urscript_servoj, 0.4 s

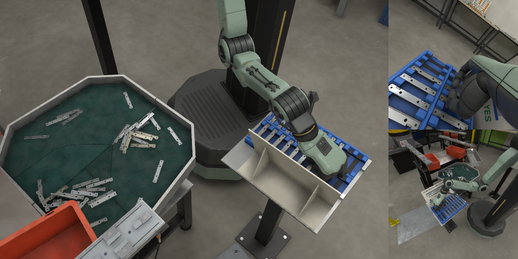R joints -82 23 91 21 -81 -23, 72 628 88, -10 1 -100, -34 94 4, 0, tips 24 42 128, 25 68 131, 8 54 76, -14 52 67. Torso joints 452. Base. Camera 620 923 1010, -26 -52 -81, -89 45 -1
servoj([-1.4289, 0.4098, 1.5902, 0.3732, -1.4132, -0.4093])
rq_move(254)
set_thumb([0.024, 0.042, 0.128])
set_index([0.025, 0.068, 0.131])
set_middle([0.008, 0.054, 0.076])
set_ring([-0.014, 0.052, 0.067])
set_torso([0.452])
set_base([0.000, 0.000, 0.0000])

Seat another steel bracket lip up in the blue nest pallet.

servoj([-1.4293, 0.4076, 1.5896, 0.3736, -1.4111, -0.4099])
rq_move(235)
set_thumb([0.024, 0.036, 0.129])
set_index([0.024, 0.072, 0.131])
set_middle([0.008, 0.053, 0.077])
set_base([0.000, 0.000, 0.0002])
